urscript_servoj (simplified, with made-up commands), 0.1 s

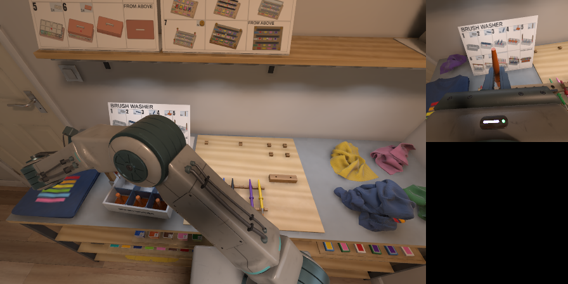R joints -59 47 21 78 -82 74 118, 443 563 308, 86 -8 -50, -9 -100 0, 11. Torso joints 609. Base. Camera 4 154 802, 69 3 -72, 5 -100 0
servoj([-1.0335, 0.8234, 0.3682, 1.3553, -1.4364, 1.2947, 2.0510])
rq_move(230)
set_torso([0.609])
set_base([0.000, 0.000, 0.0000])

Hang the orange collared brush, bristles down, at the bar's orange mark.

servoj([-1.0376, 0.8424, 0.3613, 1.3581, -1.4442, 1.2873, 2.0712])
rq_move(255)
set_base([0.000, 0.000, -0.0001])
